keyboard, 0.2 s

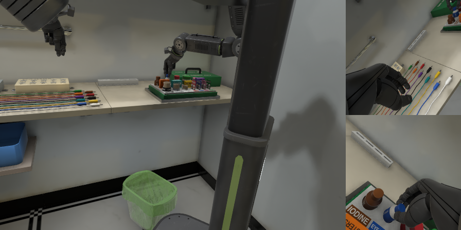R -12 214 1179, -4 100 0, -43 -2 90, 11, tips 12 25 104, 19 48 106, 5 49 105, -9 36 47, -18 35 43. L -384 94 796, 0 100 0, 22 0 -98, 9, tips 13 -28 104, 20 -50 105, 5 -50 105, -8 -34 55, -18 -33 50. Base. Camera 1107, 2 35 94, 100 -7 0

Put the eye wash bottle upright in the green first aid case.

R> f5 x11
